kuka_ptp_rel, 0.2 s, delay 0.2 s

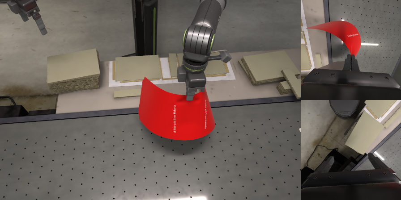R joints 58 -21 61 -6 -116 27, 590 58 320, 0 0 -100, 0 100 0, 110. L joints 18 68 64 59 -88 -66, 464 696 294, 11 11 -99, 71 69 15, 2. Torso joints 945. Camera 866 872 919, -42 -35 -84, -64 77 0

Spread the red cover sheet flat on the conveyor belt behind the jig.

R: PTP_REL {A1 0.04, A2 0.02, A3 -0.12, A4 0.04, A5 0.07, A6 0.02}
L: PTP_REL {A1 0.25, A2 -1.93, A3 -2.08, A4 -1.73, A5 1.63, A6 -1.25}
L: GRIP(1.3)
